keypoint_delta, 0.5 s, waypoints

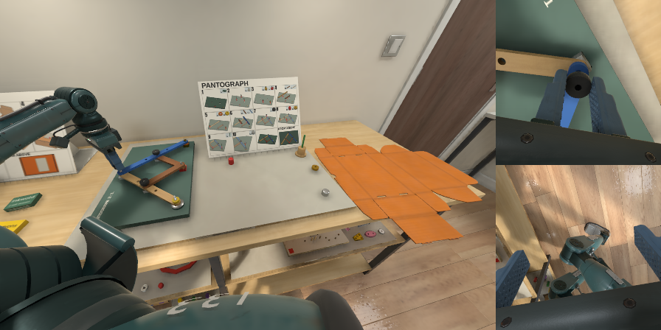R 482 313 -58, 0 100 0, 17 0 -99, 110. L -435 343 429, 0 100 0, -84 0 55, 25. Base. Camera 424, 0 63 78, 100 0 0

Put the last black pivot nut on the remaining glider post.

R500500500 L500510501517499504480499494 B500500500
